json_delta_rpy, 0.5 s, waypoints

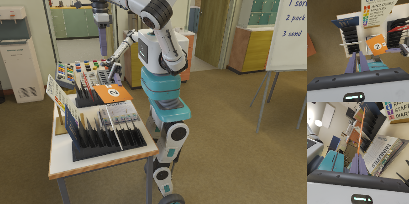R 264 -127 972, -7 96 -26, 36 -22 -90, 1. L 361 146 1267, 0 0 -100, 6 -100 0, 14. Base. Camera 425 1107 1540, -26 -83 -49, -96 29 3

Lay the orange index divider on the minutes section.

{"right": {"position": {"x": -38.5, "y": 26.0, "z": -32.1}, "rotation": {"roll": 9.0, "pitch": 12.9, "yaw": -13.3}, "grip": 0.00}, "left": {"rotation": {"roll": 0.0, "pitch": 0.1, "yaw": 0.0}}, "base": {"forward": -0.1, "left": 0.0, "turn_left": 0.0}}
